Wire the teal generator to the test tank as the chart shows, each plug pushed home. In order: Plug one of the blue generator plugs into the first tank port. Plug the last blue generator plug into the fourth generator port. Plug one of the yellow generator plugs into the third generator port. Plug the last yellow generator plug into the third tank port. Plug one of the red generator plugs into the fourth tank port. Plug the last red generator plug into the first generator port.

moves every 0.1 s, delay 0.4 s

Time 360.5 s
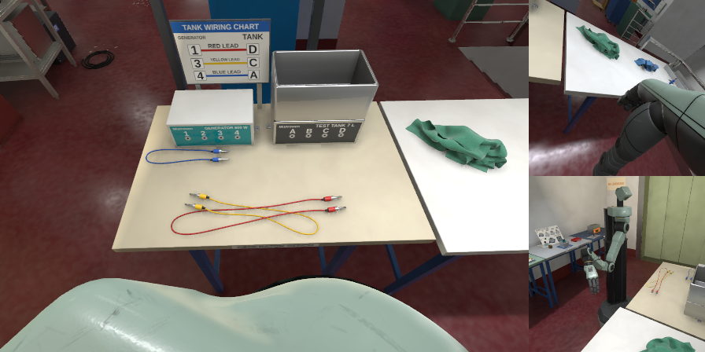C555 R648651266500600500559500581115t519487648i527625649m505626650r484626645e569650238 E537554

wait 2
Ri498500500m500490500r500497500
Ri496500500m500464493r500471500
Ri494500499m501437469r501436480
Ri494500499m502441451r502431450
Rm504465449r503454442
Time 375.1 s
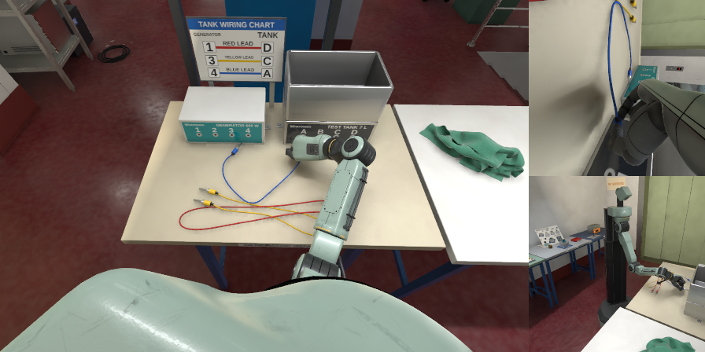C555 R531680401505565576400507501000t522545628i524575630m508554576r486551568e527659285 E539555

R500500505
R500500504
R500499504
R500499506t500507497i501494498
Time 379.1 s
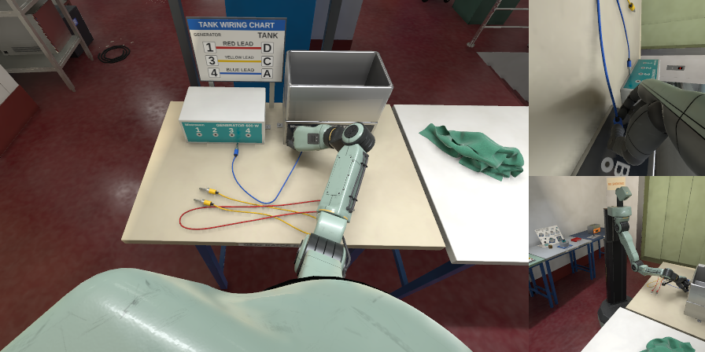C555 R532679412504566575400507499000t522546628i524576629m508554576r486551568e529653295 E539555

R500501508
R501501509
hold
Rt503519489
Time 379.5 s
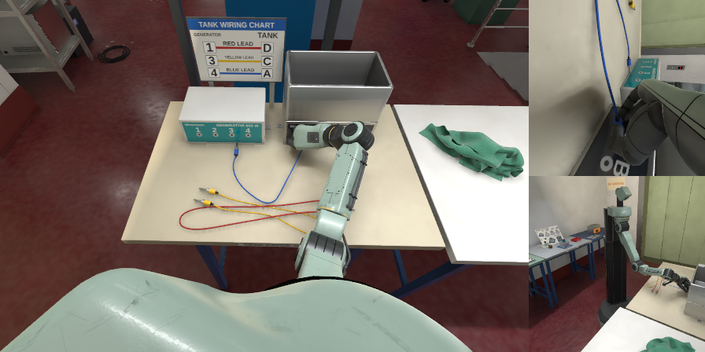C555 R532679413504566575400507499000t522545628i524576629m508554576r486551568e529652296 E539555

hold
hold
R500501504
R500502502
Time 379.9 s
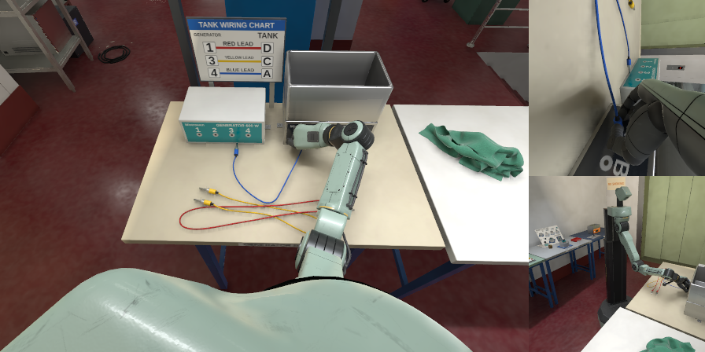C555 R532679414504566575400507499000t523545628i524576629m508554576r486551568e530652296 E539555

R500502499
R500502497
R500502497
hold
hold
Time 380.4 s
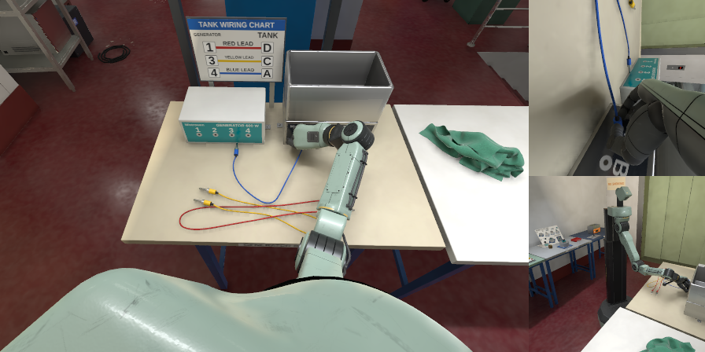C555 R532679413504566575400507499000t523545628i524575630m508554576r486551568e529652295 E539555

R500502499t501510495i502490496
R500502500t500499500i500499500
R500501500i500501500
Rt500499500
Rt500499500i500501500
R500500499t500498500i500501500
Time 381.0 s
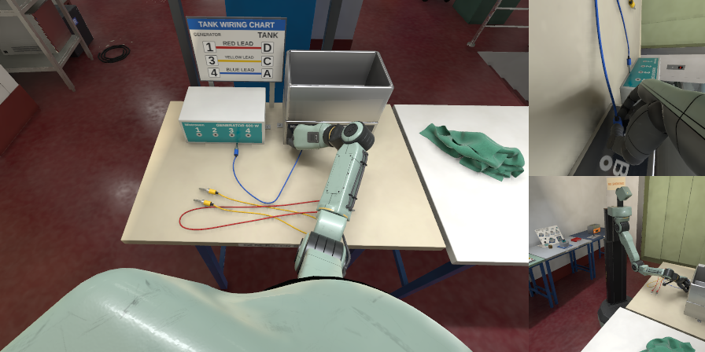C555 R532679413504566575400507500000t523546628i524576630m508554576r486551568e529652295 E539555

R500495497t500496500i499503500
R500490495i499504500
R496483492t500496500i500502500m500499503r500499502
R490480490t500495500i500499500m500499507r500498506
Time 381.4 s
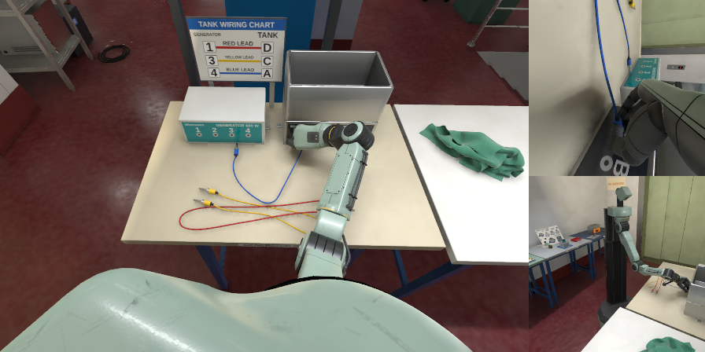C555 R532679413504566575400507499002t523544628i523577630m508554576r486551568e529652295 E539555

R480482491500500501500m500498509r500497508
R469486492500499502500t499495500i500499500m500499508r500498508
R457494494m500500506r500499506
R449500496501499501500m500501504
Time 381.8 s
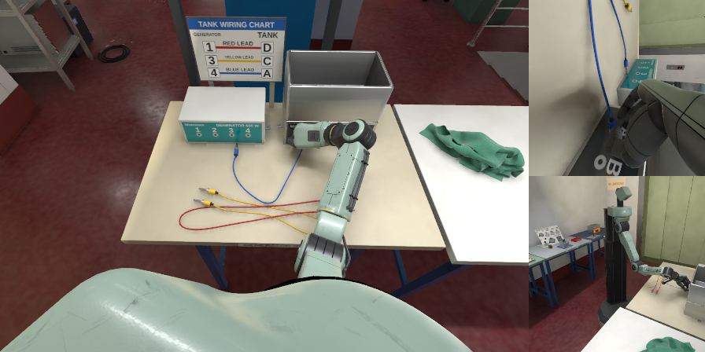C555 R532675410504566575400507500007t523540628i523580630m508554577r486551568e529653294 E539555

R444504497501499502500r500500502
R442505498501499503500
R443505498m500500501
R446505498501499502500
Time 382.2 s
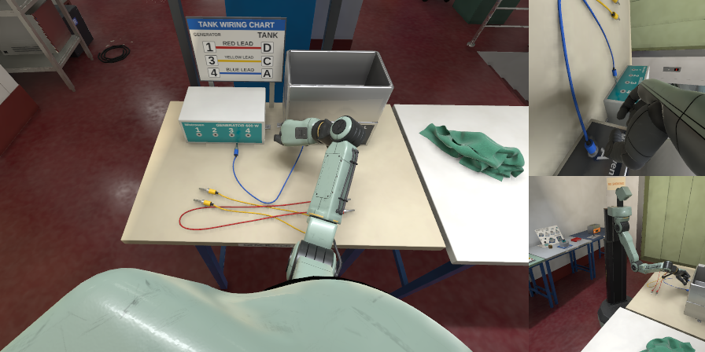C555 R518669406503566575400506499011t522535628i523579630m508552587r487548577e523656291 E539555

R453506498
R461508498501499502500
R470510498
R478512499501500501500
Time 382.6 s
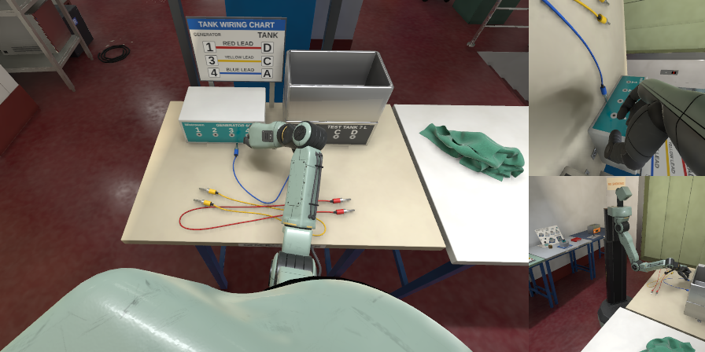C555 R493671405501566575400503498012t522534628i523579630m508553589r487548579e513660286 E539555

R486513499501500501500
R493514499
R498509500
R500503500
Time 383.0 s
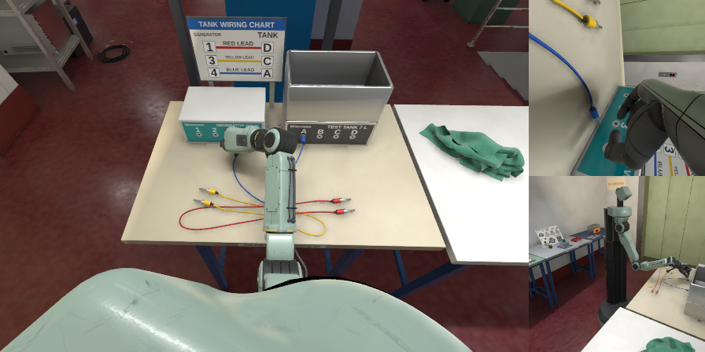C555 R475675404499565576400501498012t522534628i523579630m508552589r487548579e507662283 E539555

hold
hold
R500507501
R500514502
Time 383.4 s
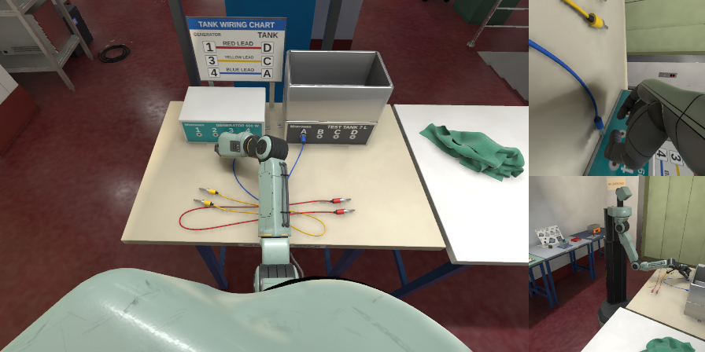C555 R470680404498564576400500498012t522534628i523579630m508552589r487548579e505662281 E539555

R500515501
R500513500
R499511500
R499510500
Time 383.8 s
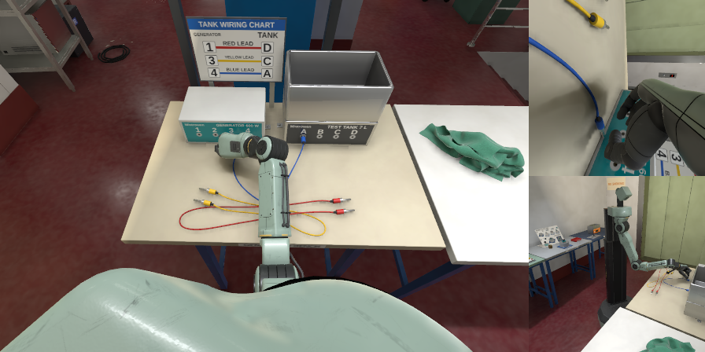C555 R470681404498564576400500498012t522534628i523579630m508552589r487548579e505663281 E539555

R500509500
R500508500
R500505500
hold
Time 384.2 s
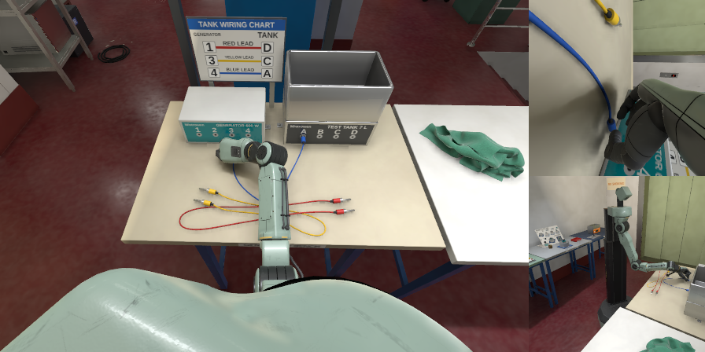C555 R470687404498564576400500498012t522534628i523579630m508552589r487548579e505663280 E539555

Rt501499501
Rt501501501i500499501
Rt501504501i501496501
hold
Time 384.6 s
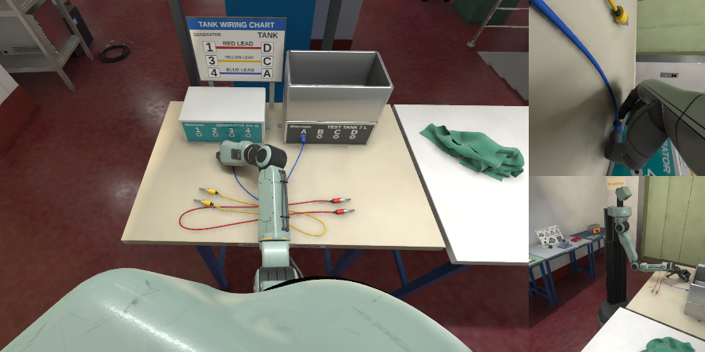C555 R470690405498564577400500498012t522534628i523579630m508552589r487548579e505663280 E539555

R501504500i501495500
Rt500502500i500494500
hold
Rt500502500i500495500
Ri501494500
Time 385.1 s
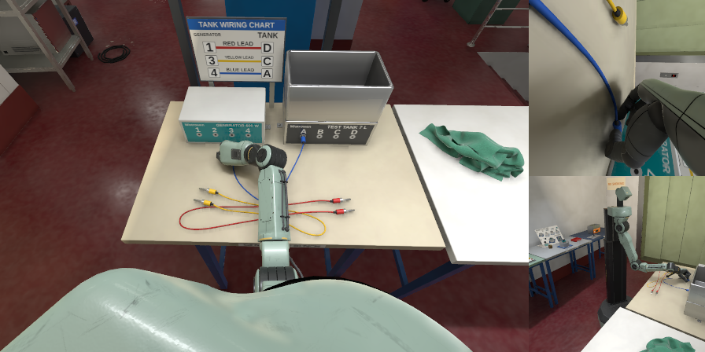C555 R470690405498564577400499498009t522537629i524577631m508552589r487548579e505663280 E539555

Rt500502500
Rt500499499i500499499
Rt501507496i501493496m500500498r500500499
Rt502514492i503486491m500499496r500500496
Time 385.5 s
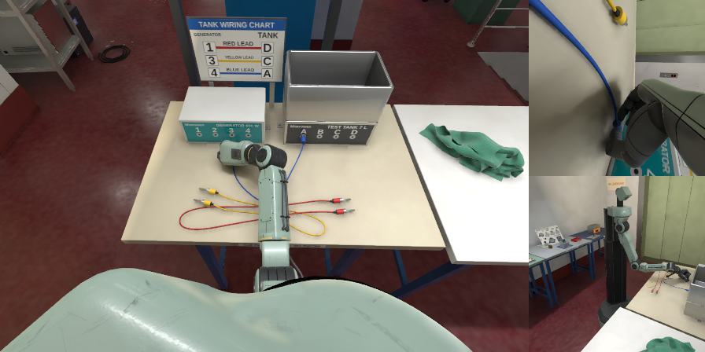C555 R470690405498564577400499498005t522539629i524573631m508552589r487548579e505663280 E539555

Rt503520490i504481489
Rm500500496r500500496
Ri504480489m500500496r500500497
Rm500500496r500500497
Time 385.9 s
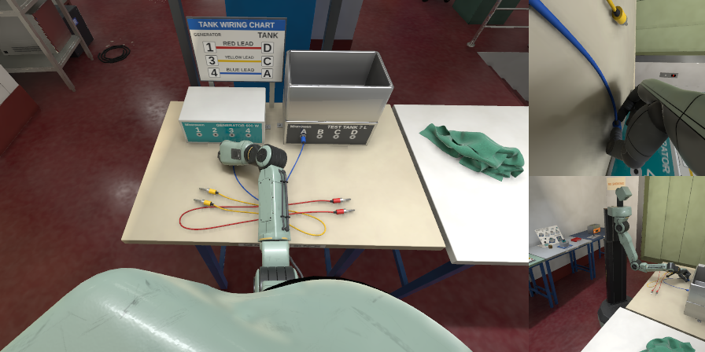C555 R470690405498564577400499498003t522540628i524571630m508552589r487548579e505663280 E539555

Rm500500496r500501497
R501504499t502517491i503482490m500500496r500501497
R501499494t502515492i503484491m500500496r500501497
R501494489t502513494i502486493m500500497r500501497
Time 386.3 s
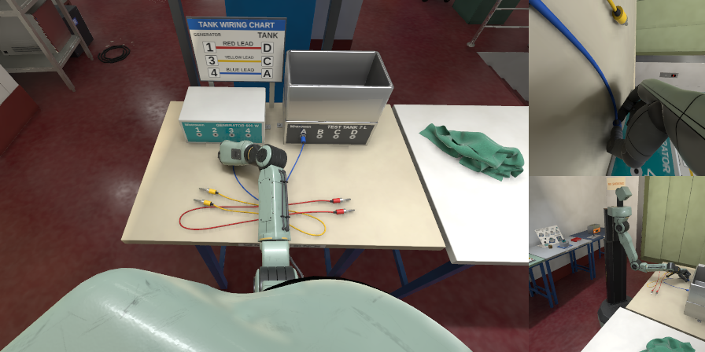C555 R470690405498564577400499498001t522541628i524571630m508552584r487548574e505663280 E539555

R503490488500500499500t501511495i499488493m500501498
R506486489t501507497i499491495m500501498r500501498
R513484490500501497500t501503498i499495497m500501498r500501498
R518484492500501496500m500501498r500502499
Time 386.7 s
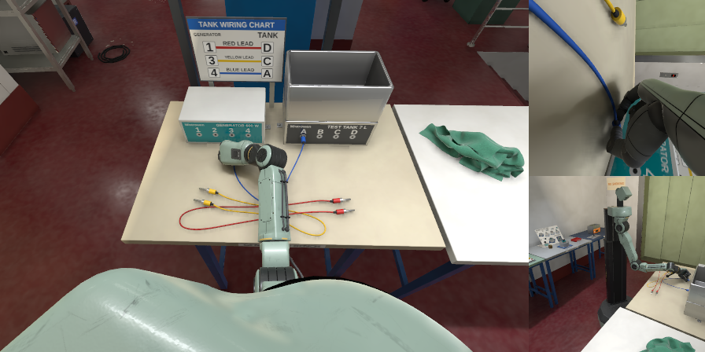C555 R470689404498564577400500498001t522541628i527570631m508552579r486549571e505663279 E539555

R518487497500501496500t501505498i501494497m500501499
R517491502500501497500t501507498m500501500
R512496508500501498500t501505498i501495497
R505500510t501504499i501496498
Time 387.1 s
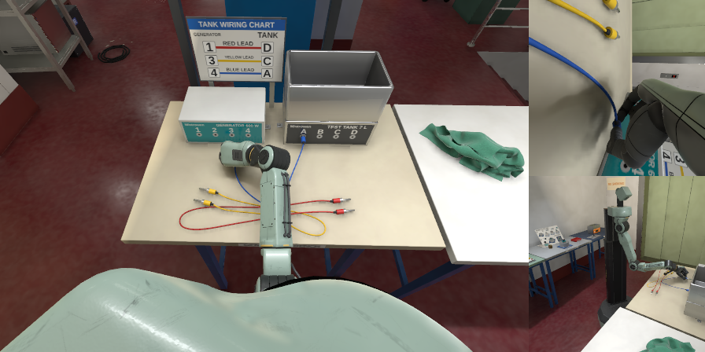C555 R474683399500564577400502498002t522540628i524570631m508553576r486551568e506665276 E539555

R502501506
R501499502
hold
hold
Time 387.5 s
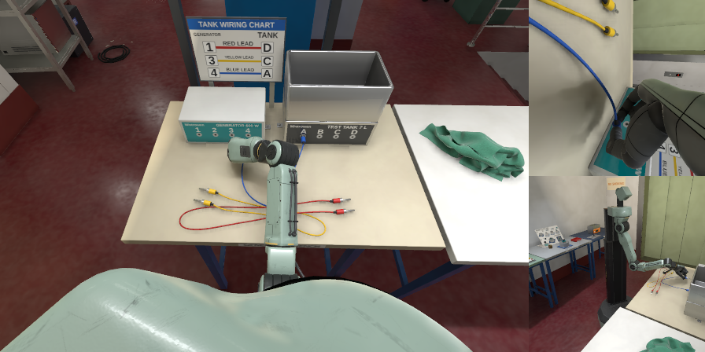C555 R481679399504564577400506500003t522540628i524570631m508554575r486552567e508664277 E539555

hold
R499500502499501500500t501506497i501494497
R499499505498503500500
R499499506498503500500t501507497i501493497
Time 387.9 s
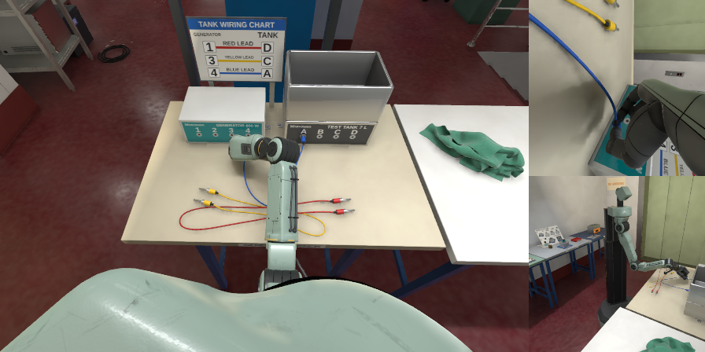C555 R481679401504564577400507500003t523540628i525570631m508554575r486552567e508664279 E539555

R499500505
R500500505
R501499505
R500499504
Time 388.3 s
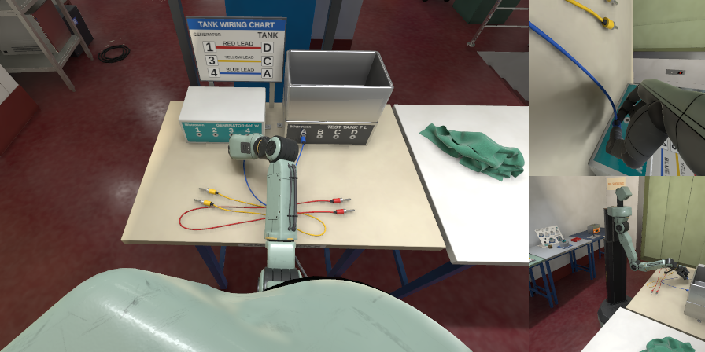C555 R481679402506565576400507502003t523540628i524570631m508554575r486552567e507663280 E539555

R500500504
R500500505
R501500506
R501500506
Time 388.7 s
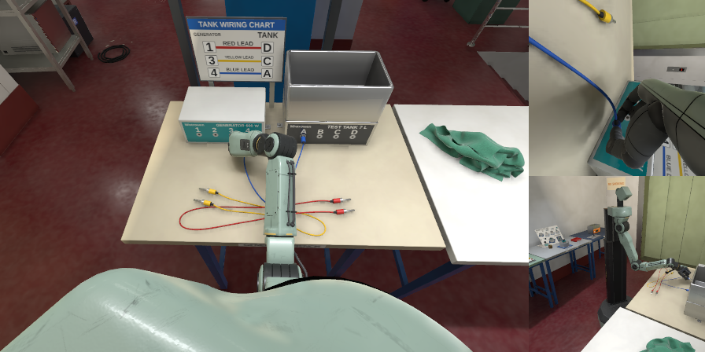C555 R481679404507566575400507503003t523540628i524570631m508554575r486552567e507662282 E539555

R501500504
Rt501508497i502492496
Rt501510496i502490495
R500500502t501511495i502489494
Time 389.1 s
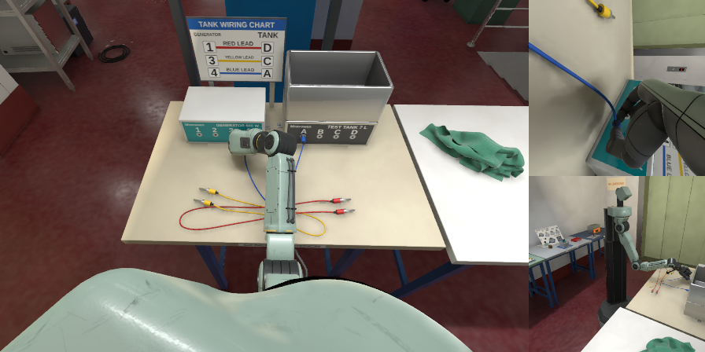C555 R481679406507566575400507503003t523540628i524570631m508554575r486552567e507661284 E539555

Rt501506498i501493497
Rt501508497i501492496
Rt501510496i501490495
R501500501499499499500t502515493i503485491m500500501
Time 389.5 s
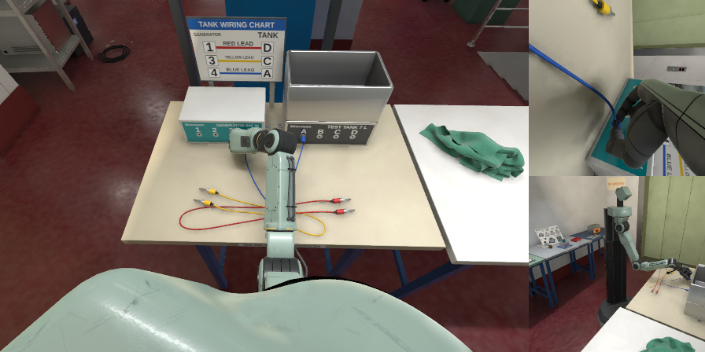C555 R481679407507566575400507503002t523541628i525570631m508554575r486552567e507661285 E539555

R501500501499497499500t502518491i504482489
R501500501500497500500t502520489i503480487
hold
Rt503521489m500500499
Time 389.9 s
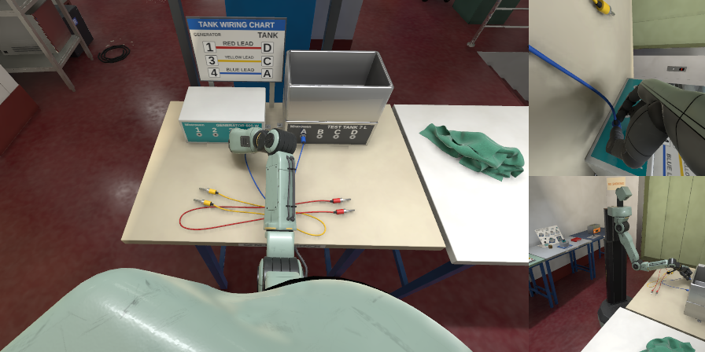C555 R481679408507566575400507503002t523541628i524570631m508554575r486552567e507661285 E539555

hold
R500500502
R500500503
R500500504
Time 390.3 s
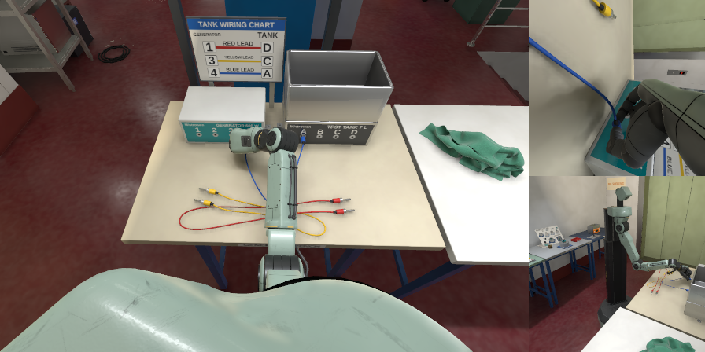C555 R481679408504566575400507499002t522541629i525570631m508554576r486552567e508660286 E539555

R501500505
R501500505
R501500505
R500500504
